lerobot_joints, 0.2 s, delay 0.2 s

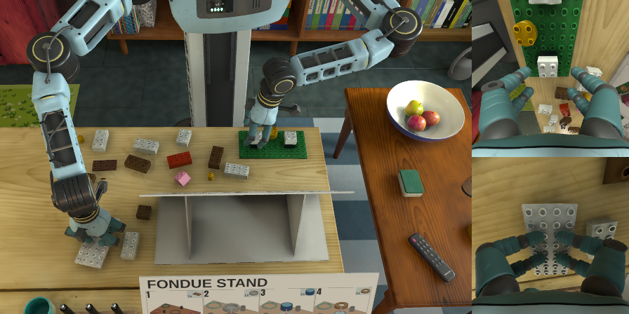R joints 73 53 -90 61 87 -73 -56, 545 -427 17, 0 0 -100, 43 90 0, 14, tips 19 -15 109, 19 15 109, -19 15 109, -19 -15 109. L joints 78 30 -97 117 -102 71 74, 346 5 68, -5 -20 -98, 97 -23 0, 58, tips 19 38 131, 19 -36 131, -19 -36 131, -19 36 131. Torso joints 656. Base. Camera 1024 -238 1001, -54 16 -83, 23 97 4
{"right_j1.pos": 72.8, "right_j2.pos": 53.0, "right_j3.pos": -89.7, "right_j4.pos": 60.7, "right_j5.pos": 87.2, "right_j6.pos": -73.0, "right_j7.pos": -56.1, "right_grip.pos": 13, "right_thumb_x.pos": 18.6, "right_thumb_y.pos": -15.3, "right_thumb_z.pos": 109.0, "right_index_x.pos": 18.6, "right_index_y.pos": 15.0, "right_index_z.pos": 109.0, "right_middle_x.pos": -18.6, "right_middle_y.pos": 15.1, "right_middle_z.pos": 109.0, "right_ring_x.pos": -18.6, "right_ring_y.pos": -15.3, "right_ring_z.pos": 108.8, "left_j1.pos": 78.2, "left_j2.pos": 30.5, "left_j3.pos": -97.4, "left_j4.pos": 116.9, "left_j5.pos": -102.3, "left_j6.pos": 71.2, "left_j7.pos": 74.3, "left_grip.pos": 52, "left_thumb_x.pos": 18.9, "left_thumb_y.pos": 37.8, "left_thumb_z.pos": 131.5, "left_index_x.pos": 18.6, "left_index_y.pos": -36.3, "left_index_z.pos": 131.3, "left_middle_x.pos": -18.6, "left_middle_y.pos": -35.8, "left_middle_z.pos": 131.5, "left_ring_x.pos": -18.6, "left_ring_y.pos": 36.3, "left_ring_z.pos": 131.0, "t1.pos": 656.2, "forward.pos": 0.0, "left.pos": 0.0, "turn_left.pos": 0.0}

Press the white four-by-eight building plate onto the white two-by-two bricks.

{"right_j1.pos": 77.0, "right_j2.pos": 73.7, "right_j3.pos": -93.1, "right_j4.pos": 102.4, "right_j5.pos": 82.6, "right_j6.pos": -75.6, "right_j7.pos": -52.4, "right_grip.pos": 0, "right_thumb_x.pos": 18.6, "right_thumb_y.pos": -7.5, "right_thumb_z.pos": 103.6, "right_index_x.pos": 18.6, "right_index_y.pos": 3.0, "right_index_z.pos": 100.8, "right_middle_x.pos": -18.6, "right_middle_y.pos": 3.2, "right_middle_z.pos": 100.6, "right_ring_x.pos": -18.6, "right_ring_y.pos": -4.3, "right_ring_z.pos": 100.7, "left_j1.pos": 81.8, "left_j2.pos": 44.0, "left_j3.pos": -93.0, "left_j4.pos": 113.9, "left_j5.pos": -91.8, "left_j6.pos": 74.8, "left_j7.pos": 51.7, "left_grip.pos": 65, "left_thumb_x.pos": 18.9, "left_thumb_y.pos": 44.3, "left_thumb_z.pos": 131.2, "left_index_x.pos": 18.6, "left_index_y.pos": -44.3, "left_index_z.pos": 131.0, "left_middle_x.pos": -18.6, "left_middle_y.pos": -43.6, "left_middle_z.pos": 131.2, "left_ring_x.pos": -18.6, "left_ring_y.pos": 44.4, "left_ring_z.pos": 130.6, "t1.pos": 655.5, "forward.pos": 0.0, "left.pos": 0.0, "turn_left.pos": 0.0}
